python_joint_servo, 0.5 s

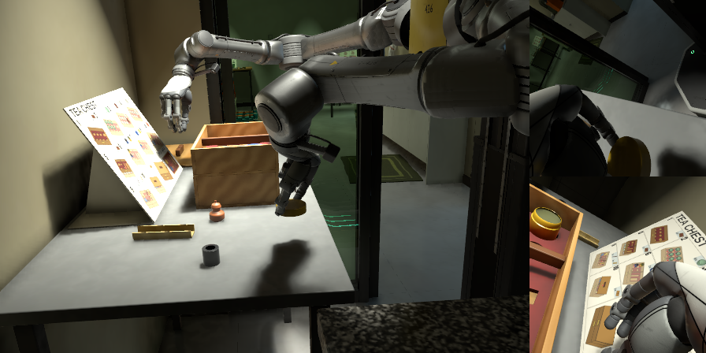R joints 59 55 -47 85 101 -64 -37, 724 -237 153, 3 8 -100, 34 93 9, 19, tips 16 33 134, 26 68 136, 7 68 135, -11 43 71. L joints 31 77 -41 134 103 -56 -75, 446 235 85, 30 -16 -94, 49 87 0, 32, tips 13 -16 134, 16 -82 135, 7 -48 69, -10 -45 61. Torso joints 706. Base. Camera 489 986 372, 0 -95 -30, -100 1 -5
right.servo_j([1.032, 0.960, -0.812, 1.477, 1.767, -1.118, -0.650])
right.gripper.move(0.019)
right.move_thumb(0.016, 0.033, 0.134)
right.move_index(0.026, 0.068, 0.136)
right.move_middle(0.007, 0.068, 0.135)
right.move_ring(-0.011, 0.043, 0.071)
left.servo_j([0.535, 1.351, -0.710, 2.343, 1.796, -0.976, -1.308])
left.gripper.move(0.032)
left.move_thumb(0.013, -0.016, 0.134)
left.move_index(0.016, -0.082, 0.135)
left.move_middle(0.007, -0.048, 0.069)
left.move_ring(-0.010, -0.045, 0.061)
torso.move(0.706)
base.move(0.000, 0.000, 0.000)

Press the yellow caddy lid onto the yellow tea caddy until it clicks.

right.move_thumb(0.015, 0.032, 0.135)
left.servo_j([0.638, 1.194, -0.770, 2.445, 1.297, -0.955, -0.539])
left.gripper.move(0.017)
left.move_thumb(0.014, -0.044, 0.128)
left.move_index(0.019, -0.055, 0.128)
left.move_middle(0.007, -0.048, 0.068)
left.move_ring(-0.011, -0.046, 0.060)
